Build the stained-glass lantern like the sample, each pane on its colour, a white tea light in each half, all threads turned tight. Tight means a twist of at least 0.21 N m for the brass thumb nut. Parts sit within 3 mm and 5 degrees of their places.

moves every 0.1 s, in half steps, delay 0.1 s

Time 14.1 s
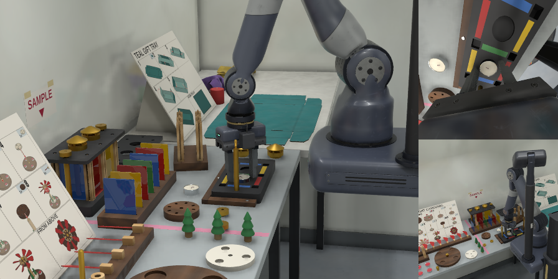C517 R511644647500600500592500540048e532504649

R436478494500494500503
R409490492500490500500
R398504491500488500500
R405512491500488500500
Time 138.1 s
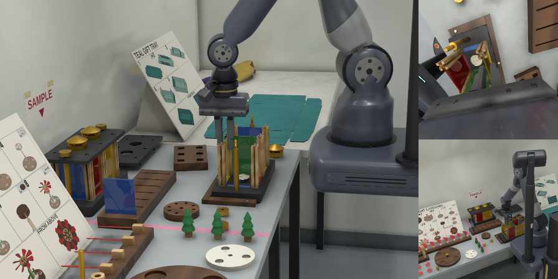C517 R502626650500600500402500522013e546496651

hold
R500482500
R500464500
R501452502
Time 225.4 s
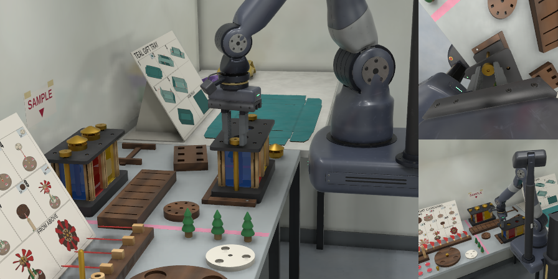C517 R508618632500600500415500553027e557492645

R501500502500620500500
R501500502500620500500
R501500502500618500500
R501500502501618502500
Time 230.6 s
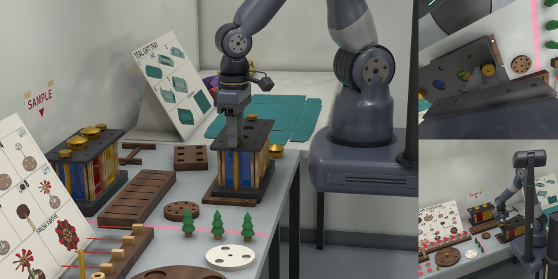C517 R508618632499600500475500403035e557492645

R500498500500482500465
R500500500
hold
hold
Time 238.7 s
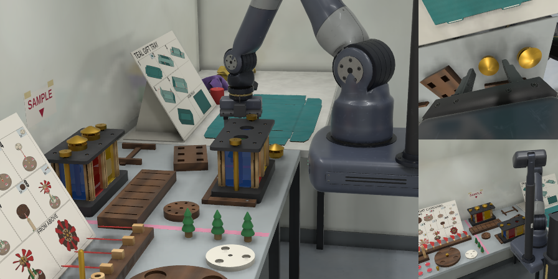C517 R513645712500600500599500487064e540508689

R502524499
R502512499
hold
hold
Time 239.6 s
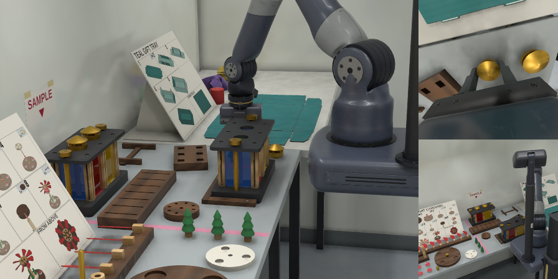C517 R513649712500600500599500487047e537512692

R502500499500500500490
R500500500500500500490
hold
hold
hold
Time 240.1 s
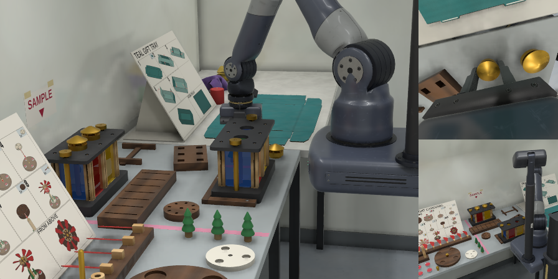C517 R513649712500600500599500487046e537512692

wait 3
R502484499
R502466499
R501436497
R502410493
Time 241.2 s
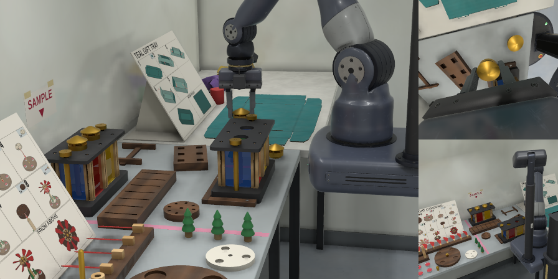C517 R513621705500600500599500487046e553497676

R497430403
R500448387
R498470381498498501500
R496488377
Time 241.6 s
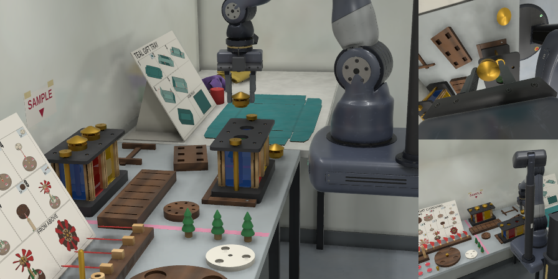C517 R513607684500600501599500487046e567490659

R498504375
R499514379
R496520394
R499524417
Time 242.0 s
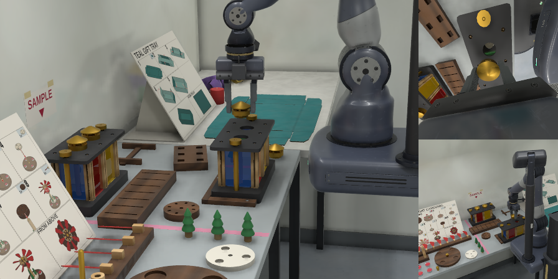C517 R512608658499600501599501488046e571489653

R497526448
R499526475
R499522492500500500500
R500516500
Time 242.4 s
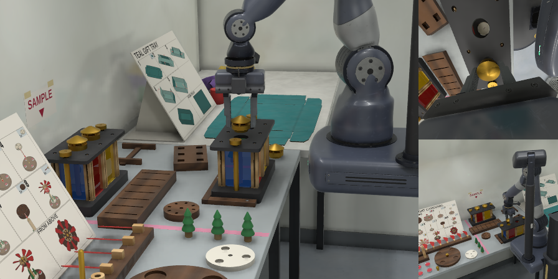C517 R511613648499600500599501488046e566490651

hold
hold
hold
R500500500
R499504503
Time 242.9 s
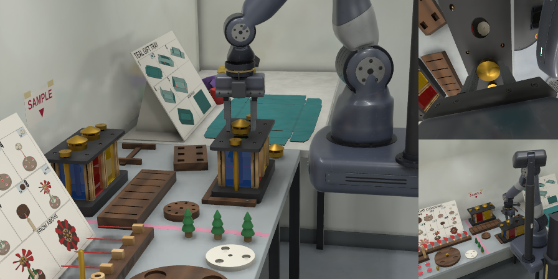C517 R511615648499600500599501488046e564490650

R499506503
R501508502
R503508501
R501508502
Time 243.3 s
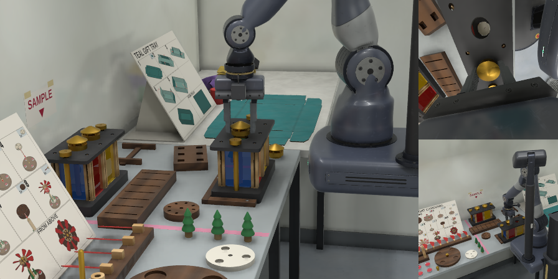C517 R511616648499600500599501488046e563490650

R500508500
R500508500
R501506502
hold
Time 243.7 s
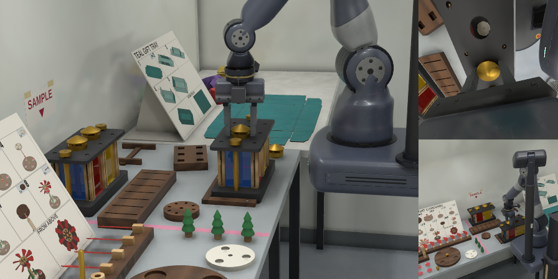C517 R511618648499600500599501488046e561491650

hold
R500500500500500500514
hold
hold
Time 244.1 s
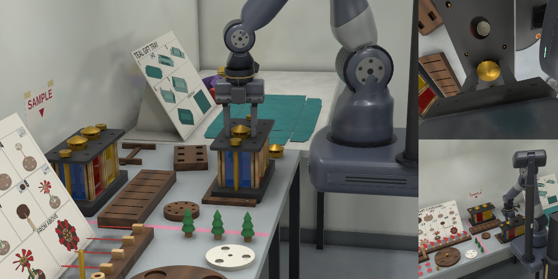C517 R511618648500600500599500488053e560491650

hold
hold
hold
R501482502
R501466504
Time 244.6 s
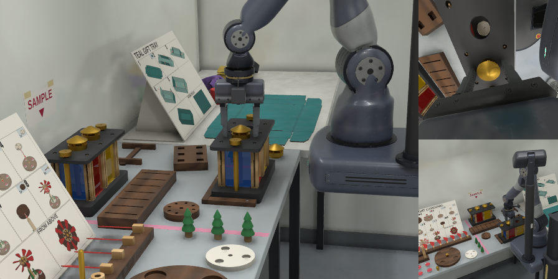C517 R511618648500600500599500488060e560491650

R506466511498498501500
R510474522
R522478552500494500500
R534480583502490499503
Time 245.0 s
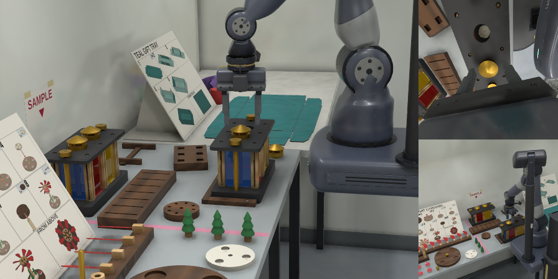C517 R513611651499600499599501490060e568489651

R543486608500486500500
R549492623500484500500
R552504626502486499500
R553518630502486499500
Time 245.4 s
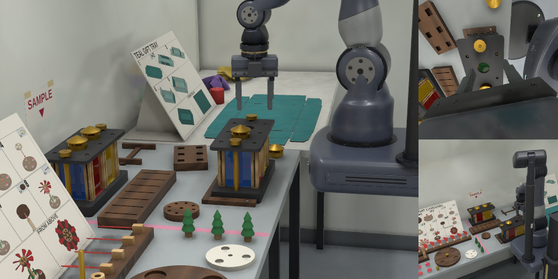C517 R522609675499600499600501500063e576488654

R549538623502484499500
R546558615501486497500
R537582593501488497500
R529602570502492499500
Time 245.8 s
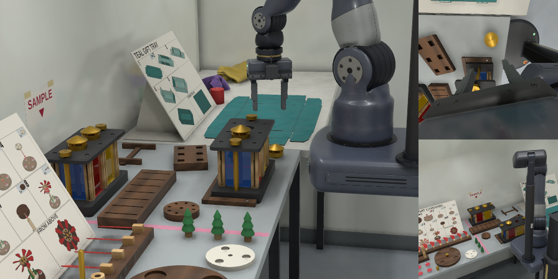C517 R533618700500600499599501510063e569490664

R517602540
R509588518502498499500
R501556504
R500528500
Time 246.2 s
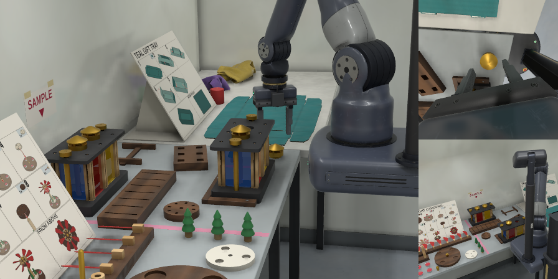C517 R536638708500600499599500513063e555499685

hold
hold
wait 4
R501500497
hold
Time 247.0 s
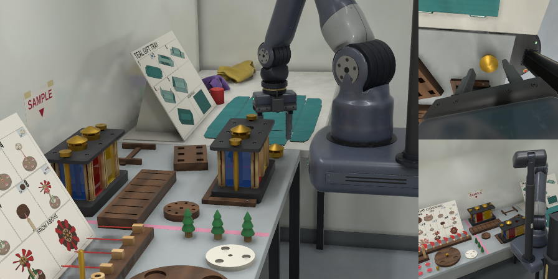C517 R536640708500600499599500513063e553501688

hold
R500498500
R500500500
R502508499
R501518497
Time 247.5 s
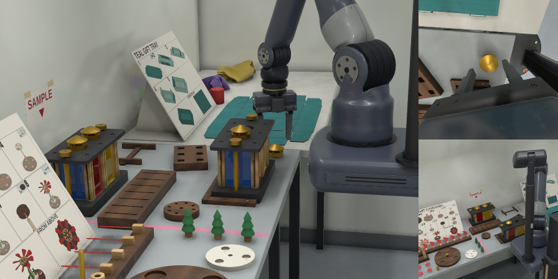C517 R536640707500600500599500513063e553501688

R501530497
R502536499
R502532499
R500524500
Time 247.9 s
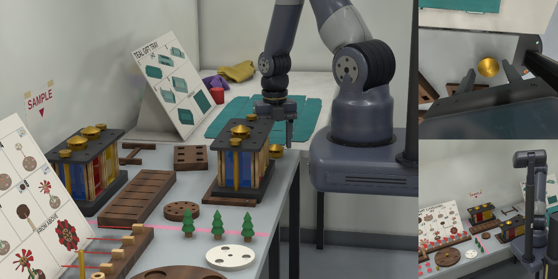C517 R536647707500600499599500513063e549505692

R500512500
hold
hold
R500498500502500499460
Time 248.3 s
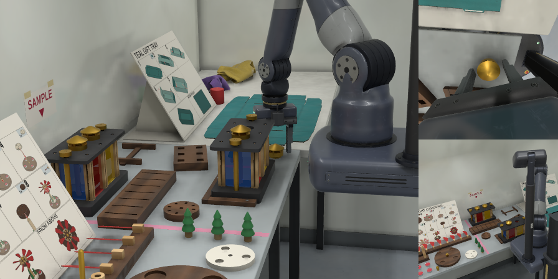C517 R536649707500600499599500513063e547508695

R500498500502500499460
R502500499500500500460
R502500499500500500460
R502500499500500500490
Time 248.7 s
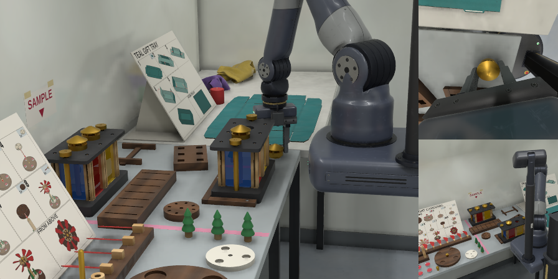C517 R536649707500600500599500513047e547508695

R500500500500500500490
R500500500500500500490
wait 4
R500484500
R500462500
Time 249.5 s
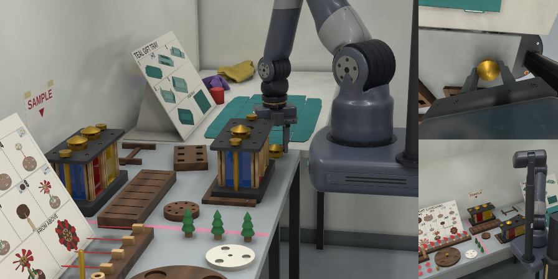C517 R536649707500600500599500514046e547508695

R500430496
R499400492
R493382481
R484378468
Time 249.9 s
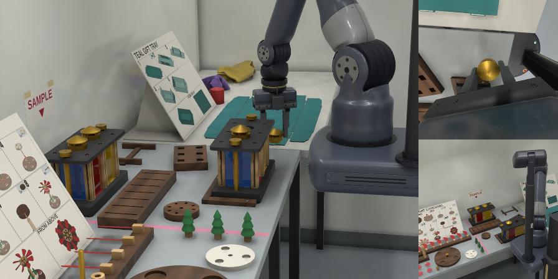C517 R536635706500600500599500514046e556498683

R474392448498498501500
R464408428
R455438408
R447468394500500500500
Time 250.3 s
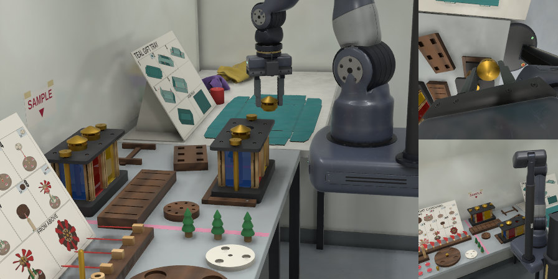C517 R530611696500600500599500514046e573489660

R446500392500498500500
R448522398
R462530422
R475528450
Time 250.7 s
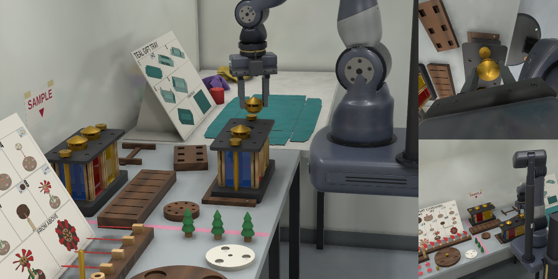C517 R519609673500600502599500515046e573489654

R489522476
R495514493
R500506500
R500502500
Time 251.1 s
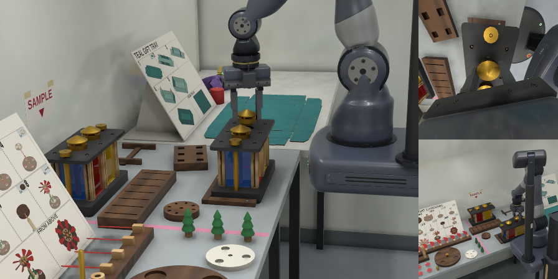C517 R516614667500600501599500515046e567489655

hold
hold
hold
R501502502
R501506502
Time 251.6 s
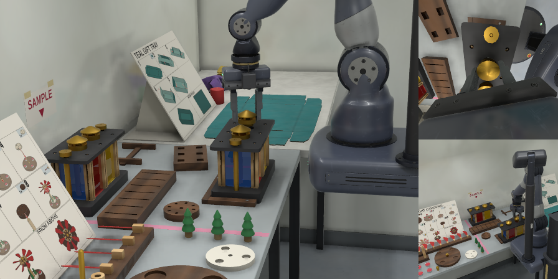C517 R515614667500600501599500515046e567489655

R501508502
R501510502
R500510500
R500508500
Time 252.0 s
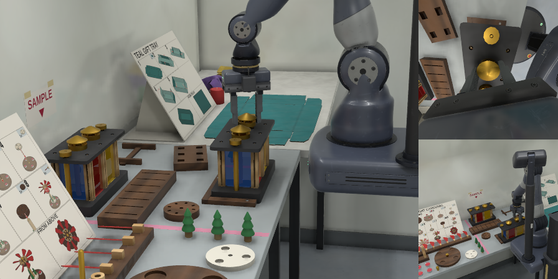C517 R515616667500600501599500515046e565490655

R500508500
R501508502
hold
hold
